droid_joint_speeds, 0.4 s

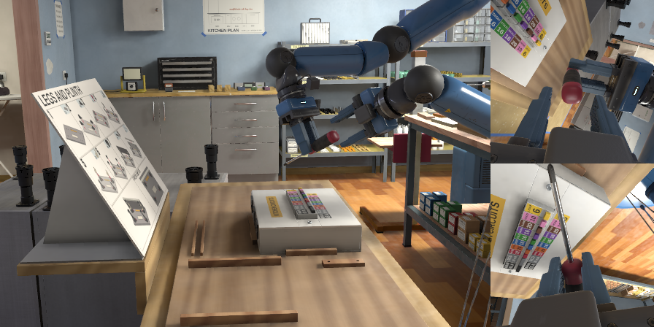R joints -18 55 35 25 -99 70, 620 59 178, -28 34 -89, -77 -64 0, 24. L joints 10 3 112 50 -80 37, 560 131 229, 56 -66 -50, 32 -38 87, 48. Torso joints 794. Base. Camera 835 1351 414, -4 -98 -20, -100 5 -1

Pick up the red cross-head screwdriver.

[0.00, 0.01, -0.03, 0.00, 0.01, -0.01, 1.00, -0.21, 0.09, -0.28, -0.08, 0.27, -0.01, 0.49, 0.000, 0.001, 0.000, 0.000]
